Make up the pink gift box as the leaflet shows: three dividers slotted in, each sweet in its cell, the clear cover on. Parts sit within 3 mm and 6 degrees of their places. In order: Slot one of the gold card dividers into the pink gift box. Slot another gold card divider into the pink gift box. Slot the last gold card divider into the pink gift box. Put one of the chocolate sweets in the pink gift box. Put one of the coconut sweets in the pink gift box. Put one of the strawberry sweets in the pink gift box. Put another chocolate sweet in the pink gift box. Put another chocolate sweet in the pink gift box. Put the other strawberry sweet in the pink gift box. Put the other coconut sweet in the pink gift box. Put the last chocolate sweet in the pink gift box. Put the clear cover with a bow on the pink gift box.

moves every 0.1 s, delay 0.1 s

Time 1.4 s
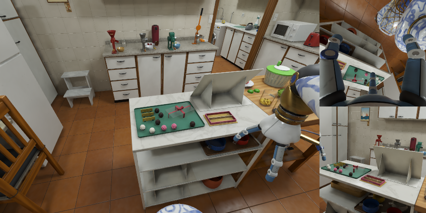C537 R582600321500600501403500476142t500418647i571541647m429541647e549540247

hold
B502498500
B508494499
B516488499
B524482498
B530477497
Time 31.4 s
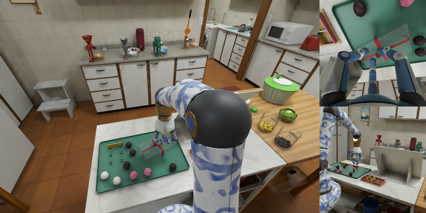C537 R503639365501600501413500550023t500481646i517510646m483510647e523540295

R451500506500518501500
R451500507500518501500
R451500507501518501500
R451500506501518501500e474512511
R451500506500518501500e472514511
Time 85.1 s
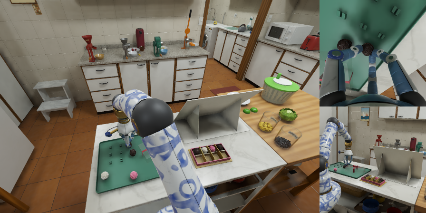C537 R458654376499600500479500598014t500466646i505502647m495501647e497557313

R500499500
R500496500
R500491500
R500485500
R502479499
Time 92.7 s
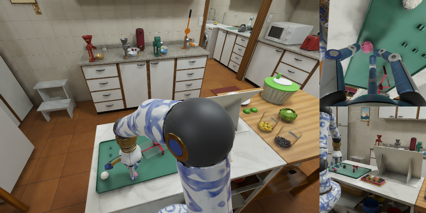C537 R471652336499600500479499598024t500459647i509505647m491505647e515539287

hold
R501501500
hold
R500500500
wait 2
Rt500505500i495497500m505497500
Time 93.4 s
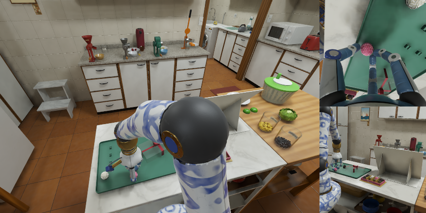C537 R471654336499600501479499598024t500459647i509505647m491505647e514540289

hold
Rt500506500
Rt500503500
Rt500506498i491495494m509495494
Rt500512496i484491489m516491489
Rt500517494i479488484m521489484
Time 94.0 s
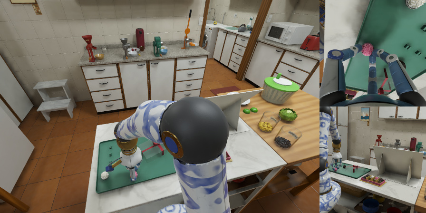C537 R471654336499600501479499598017t500464647i506503648m494503648e514540289

Rt500516495
Ri479489485
hold
R500499500
R500496500
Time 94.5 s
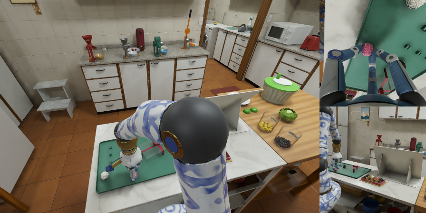C537 R471654336499600501479499598014t500465646i505502647m495501646e514540289

R500491500
R500487500
R501483500
R507476502
R515472504
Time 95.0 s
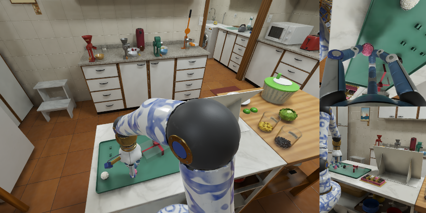C537 R472647336499600501479499598014t500465646i505502647m495501646e516539286

R529481507
R542493510
R548498512
R548499512
R548500512
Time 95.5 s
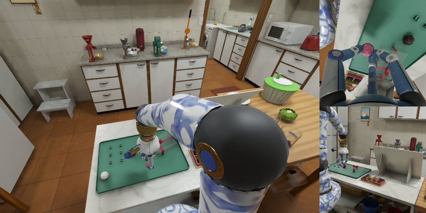C537 R491640341498600501479499598014t500465646i505502647m495501646e524536279

R548500513
R549500513
R549500512
R548500512
R548500512
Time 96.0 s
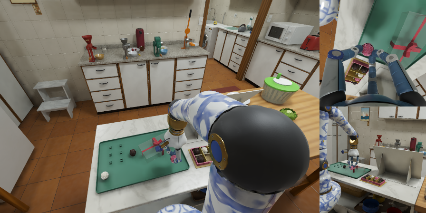C537 R518640348498600501479499598014t500465646i505502647m495501646e529536278

R548500513
R548500513
R549500512
R548501512
R541505511500500500500
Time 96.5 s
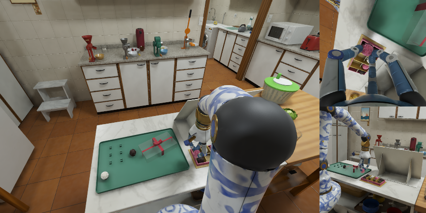C537 R545640355499600501479499598014t500465646i505502647m495501646e531537285

R533510509e501506522
R523511506
R514510504
R507506502
hold
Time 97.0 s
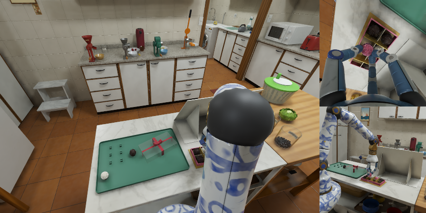C537 R559645359498600501479499598014t500465646i505502647m495501646e532540295

R500500500500500499500
hold
R500501500
R499505499
R499511499
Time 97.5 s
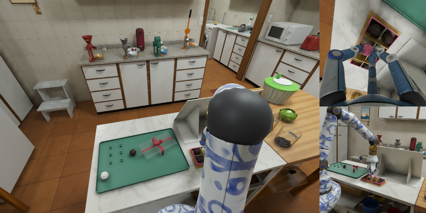C537 R559646359499600501479499598014t500465646i505502647m495501646e532540296

R500513500
R500512500
R500510500
R500508500
R500504500
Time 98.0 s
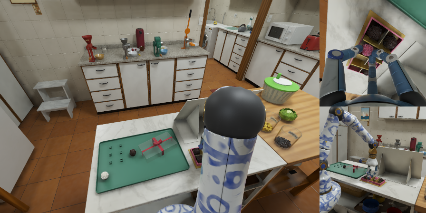C537 R559653359499600500479499598014t500465646i505502647m495501646e532541299

hold
hold
Rt500490500i504503500m497504500
hold
Rt500489500i503503500
Rt500496500
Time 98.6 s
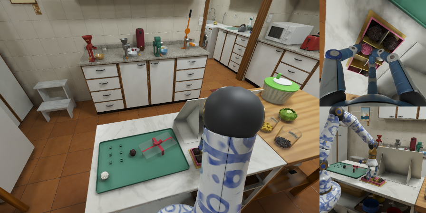C537 R559653359499600501479499598022t500459646i508503647m493503646e532541300

Rt500502500
Rt500504500
hold
hold
hold
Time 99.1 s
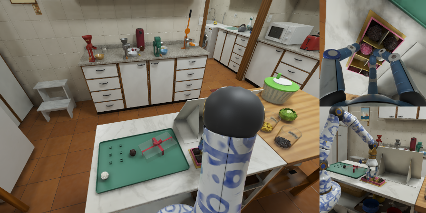C537 R559653359499600501479499598025t500458646i509505647m492505646e532541300

R500491500
R498482499
R490475498
R479473496
R465483493
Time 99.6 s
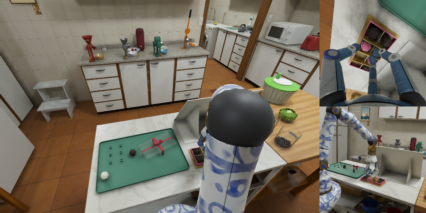C537 R556645358499600501479499598025t500458646i509505647m492505646e532540294

R453494491
R448499491
R448500491
R448500491
R448500491
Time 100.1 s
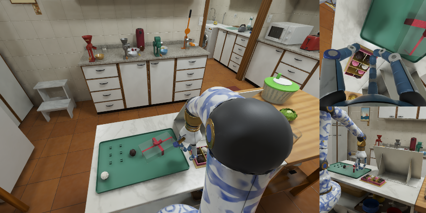C537 R530642353500600501479499598025t500458646i509505647m492505646e529537284

R448500490
R448500490500500501500
R448500490
R448500491
R448500491
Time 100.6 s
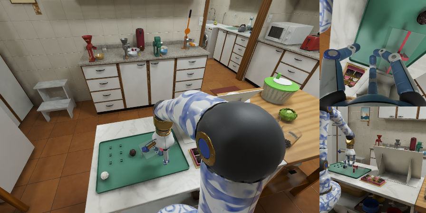C537 R501642347500600501479499598025t500458646i509505647m492505646e525536281

R448501491
R448500491
R448500491
R448500491
R447500490
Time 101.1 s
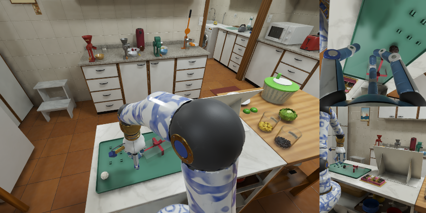C537 R472642342500600501479499598025t500458646i509505647m492505646e517538285

R447500490
R449501491
R455506492
R462511494501500501500
R474513496
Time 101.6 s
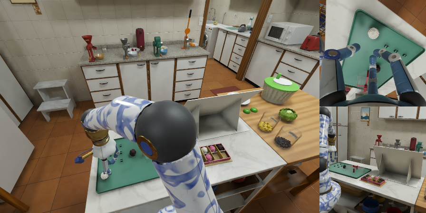C537 R445644336500600500479500598025t500458646i509505647m492505646e504543291

R484513497
R493507499
hold
hold
R501507500
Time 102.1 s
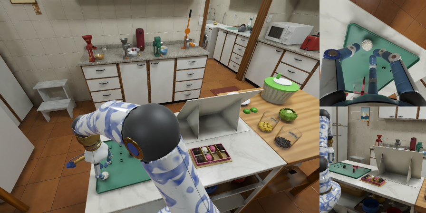C537 R439648335499600501479499598025t500458646i509505647m492505646e498546293

R501515499
R501515499
R501512499
R501507500
hold
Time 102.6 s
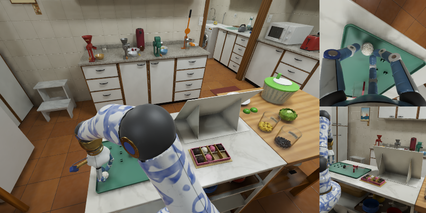C537 R439654335499600501479499598025t500458646i509505647m492505646e496548295

hold
hold
Rt500504500i495497500m504497500
hold
Rt500504500m504497500
Rt500504500
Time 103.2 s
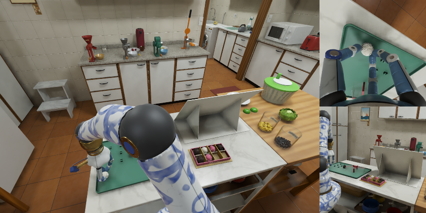C537 R439654335499600501479499598019t500462646i507503648m493503648e496548295

Rt500499500m503499499
Rt500505499i490495494m509496494
Rt500511497i483491488m516492489
Rt500513497i481490487m518491488
Rm518492488
Rt500513496i481490487m518492488
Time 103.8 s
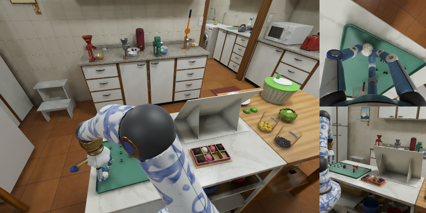C537 R439654335499600501479499598015t500464646i505502647m495501646e496548295

R500499500i480490486m519491487
R500496500t500513496
R500491500t500513496i479490486m520491487
R500485500t500514496
R501481500
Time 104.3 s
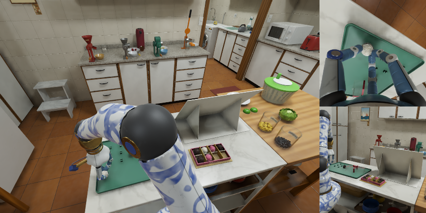C537 R439651335499600501479499598014t500465646i505501647m495501646e497547294

R509476502
R520473504
R536482506i479489485m520491486
R547493509
R551499510
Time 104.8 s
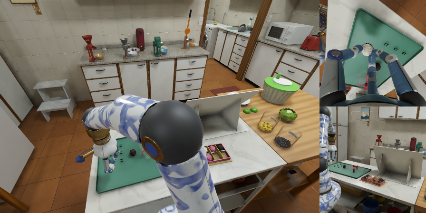C537 R451641337498600501479498598014t500465646i505501647m495501647e506542290

R552500510499500499500
R552500510
R552500510
R552500510
R552500510
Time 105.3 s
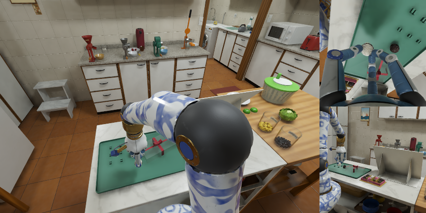C537 R479641343498600501479499598014t500465646i505501647m495501647e519538284

R551500510
R551500510
R552499510
R552500510
R551500510
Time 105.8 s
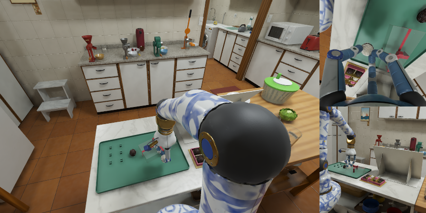C537 R508641349498600501479499598014t500465646i505501647m495501647e526536281

R551500510
R552500511
R552499511
R552499510
R552500510
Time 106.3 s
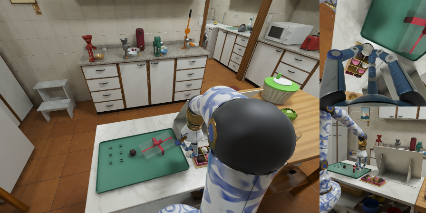C537 R537640355498600501479499598014t500465646i505501647m495501647e530537284

R551500510
R550501510
R545505509e504507524
R538509508
R526511506
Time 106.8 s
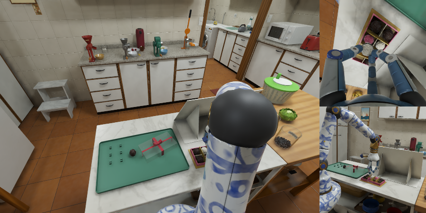C537 R563642360499600501479499598014t500465646i505501647m495501647e533540294

R516510504500500500500
R507506502
hold
hold
hold
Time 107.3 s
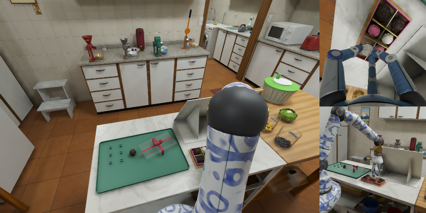C537 R569646361499600501479499598014t500465646i505501647m495501647e535542301

R500506500
R500512499
R500513499
R500512499
R500511500
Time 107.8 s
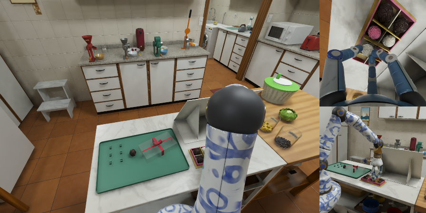C537 R569650361499600500479499598014t500465646i505501647m495501647e535543302

R500508500
R500504500
hold
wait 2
Rt500491500i503504500m497504500
Rt500490500
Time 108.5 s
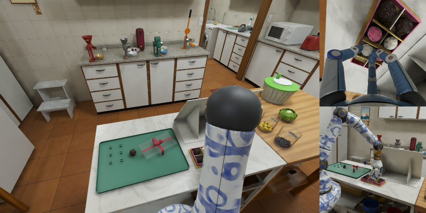C537 R569654361499600501479499598014t500465646i505501647m495501647e535544304

Rt500489500i503504500
Rt500496500i501502500
Rt500502500
Rt500504501
hold
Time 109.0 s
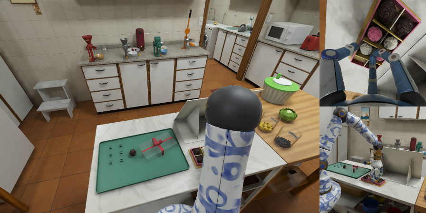C537 R569653361499600501479499598026t500455646i508505647m492504647e535544304

hold
Rt500501500
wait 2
R500491500
R499481500
R494472500500499500500
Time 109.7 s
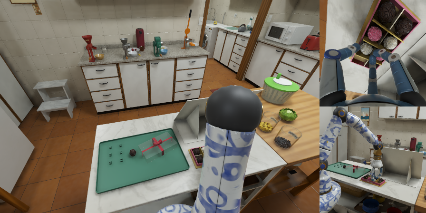C537 R569652361499600501479499598024t500458647i508505647m492504647e535543303

R487468501
R471478502500498500500
R456491502500497500500
R449498502
R448499503500498500500
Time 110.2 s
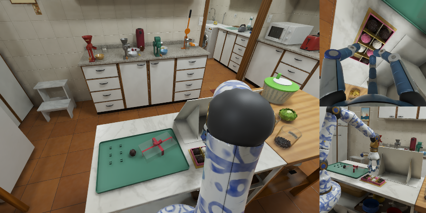C537 R557640362499600501476499597024t500458647i508505647m492505647e532539294

R448500503500497500500
R447500503
R448500502500498501500
R449500502500497501500
R449500503500497501500
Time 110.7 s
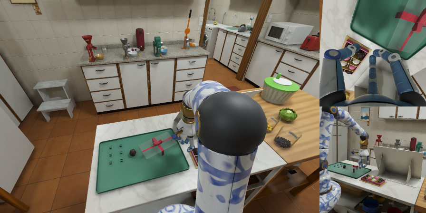C537 R528640363500600501472499596024t500459647i508505647m492505647e526538291

R448500503500498501500
R448500502500498501500
R448500502500497500500
R448500503500497500500
R448500503500498501500
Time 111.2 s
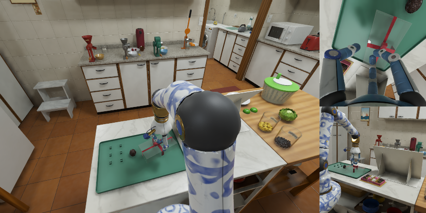C537 R499640364500600501468499595024t500458647i508505647m492505647e518540294

R448500502500498501500
R450501502501498501500
R457509502501498501500
R467517502500498501500
R478518502
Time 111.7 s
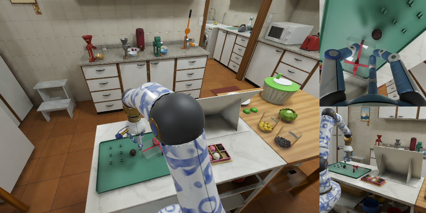C537 R471642365500600501464499593024t500459647i508505647m492505647e508545300

R488514501
R495507500
R499502500
hold
R501500500500499500500
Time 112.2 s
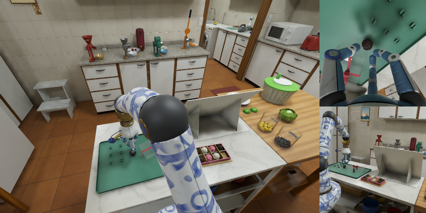C537 R465648365499600500463499593024t500459647i508505647m492505647e503548303

hold
hold
R499507499
R499514498
R499515499
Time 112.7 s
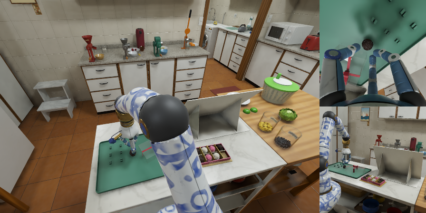C537 R464649365499600501462499593024t500459647i508505647m492505647e503548304

R500511500
R501506499
R500502500
R500500500
hold
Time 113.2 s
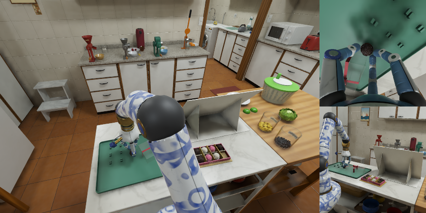C537 R464654365499600500462499593024t500459647i508505647m492505647e502550305

Rt500503500i497498500m502499500
Rt500505500i495497500m504498500
Rt500505500m504498500
Rt500505500
R500500500t500505500
Rt500504499i492496496m507497496
Rt500509497i485491490m514493491
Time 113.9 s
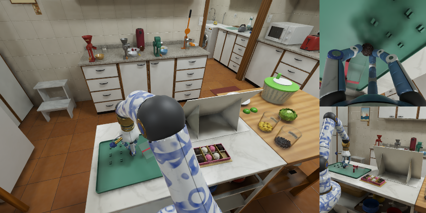C537 R464654365499600500462499593017t500464647i506504648m493503648e502550305

Rt500515495i479488485m520489486
Rt500515495i479488484m521489485
Rt500515495i478488484
hold
R500499500
R500496500
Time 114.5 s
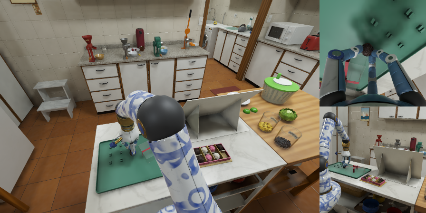C537 R464654365499600500462499593014t500466646i505502647m494501647e502550305

R500491500
R500485500
R501480500500501500500
R506472499
R515468498500501500500
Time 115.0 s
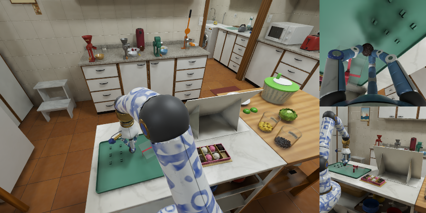C537 R465647364499600501463499593014t500466646i505502647m494501647e503548303

R531477497500502500500
R544491496500503500500
R550498495
R551499494499502499500
R551500494499502499500
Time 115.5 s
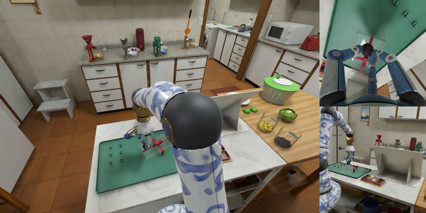C537 R485639363498600501466498594014t500466646i505502647m494501647e514541295

R551500495499502499500
R551500496500502500500
R551500497500502500500
R551499497499502499500
R551499498499502499500
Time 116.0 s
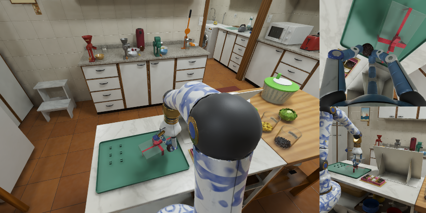C537 R514639361498600501470498595014t500466646i505502647m494501647e524538289

R551500499500503499500
R551500500
R551500501500502499500
R551500502499502499500
R551500503499502500500
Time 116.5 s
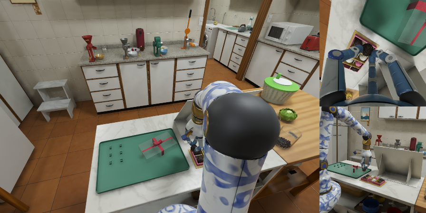C537 R543639361499600501474499597014t500466646i505502647m494501647e529538289

R551500503500502500500e505505515
R551500503501502499500
R549501503500502499500
R543507503500502499500
R535514503500502499500
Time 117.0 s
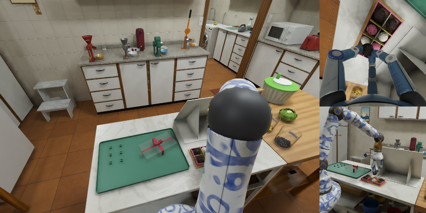C537 R570639363498600500478499597014t500466646i505502647m494501647e534541298

R523515502
R513513501
R505508500
hold
hold
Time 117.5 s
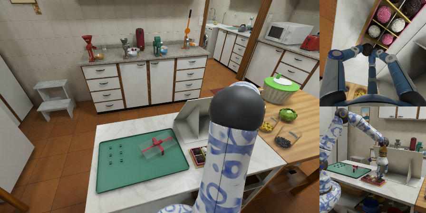C537 R580646363499600500479499598014t500466646i505502647m494501647e538544306

hold
R500505499
R500511499
R500514500
R500513500
R500510500
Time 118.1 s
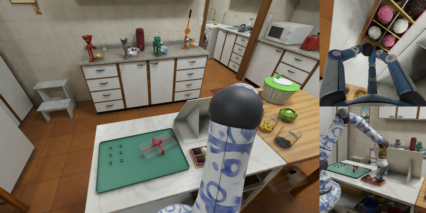C537 R580650363499600500479499598014t500466646i505502647m494501647e538545307

R500507500
R500504500
hold
hold
Rt500493500i496498497m504500497
Rt500490500i504503500m497504500
